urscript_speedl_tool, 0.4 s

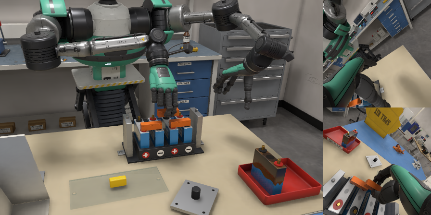R 27 361 807, 1 100 0, 25 -1 -97, 12, tips 15 31 124, 24 59 125, 7 59 125, -10 42 57, -21 40 52. L 245 348 891, -11 99 1, 41 6 -91, 96, tips 15 18 120, 21 -108 123, 4 -113 122, -13 -113 118, -27 -105 101. Base. Camera 510, 1 40 92, 100 -2 0

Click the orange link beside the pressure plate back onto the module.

speedl(in_tool([-0.019, -0.141, 0.046, 0.00, 0.00, -0.01]), a=5) # right
rq_move(255) # right
set_thumb([0.000, 0.000, 0.000]) # right
set_index([0.000, 0.000, 0.000]) # right
set_middle([0.000, 0.000, 0.000]) # right
set_ring([0.000, 0.000, 0.000]) # right
set_little([-0.001, 0.002, -0.002]) # right
speedl(in_tool([0.000, 0.000, 0.000, 0.00, 0.00, 0.00]), a=5) # left
rq_move(0) # left
set_thumb([0.000, 0.000, 0.000]) # left
set_index([0.000, 0.000, 0.000]) # left
set_middle([0.000, 0.000, 0.000]) # left
set_ring([0.000, 0.000, 0.000]) # left
set_little([0.000, 0.000, 0.000]) # left
set_base([0.000, 0.000, 0.000])
